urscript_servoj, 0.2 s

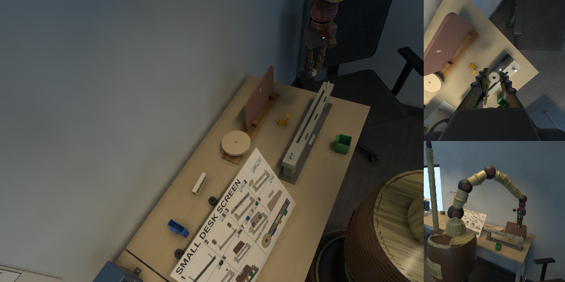R joints 42 20 27 81 1 52 3, 503 -414 234, 1 0 -100, -70 -71 -1, 25. Torso joints 249. Base. Camera 306 396 929, 43 -42 -80, -83 -52 -18
servoj([0.7247, 0.3532, 0.4629, 1.4072, 0.0110, 0.9099, 0.0447])
rq_move(207)
set_torso([0.249])
set_base([0.000, 0.000, 0.0000])

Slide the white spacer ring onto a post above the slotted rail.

servoj([0.7967, 0.3372, 0.4739, 1.4299, -0.0015, 0.8944, -0.0192])
rq_move(223)
set_base([0.000, 0.000, -0.0001])
